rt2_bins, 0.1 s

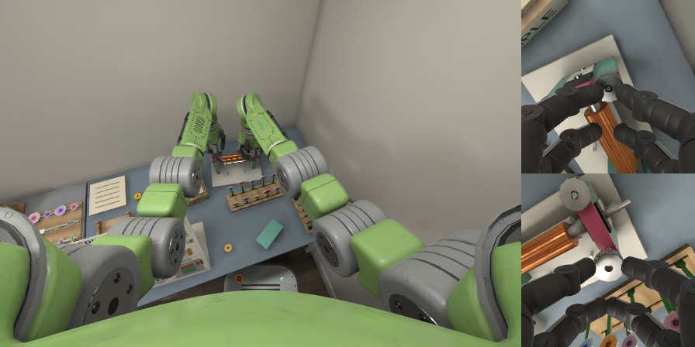R 583 40 143, -6 4 -100, -30 -96 -2, 18, tips 18 -16 146, 18 18 146, -18 4 145, -18 -7 145. L 625 187 127, 0 0 -100, 96 -27 0, 9, tips 19 13 146, 18 -12 146, -18 -12 146, -18 13 146. Base. Head 0 62. Camera 99 0 895, 47 0 -88, 0 -100 0

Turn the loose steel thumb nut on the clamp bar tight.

0 128 128 128 128 128 128 248 128 128 128 128 128 128 128 128 128 128 128 128 126 129 130 128 128 95 221 128 128 128 128 128 128 128 128 128 128 128 128 128 128 128 128 128
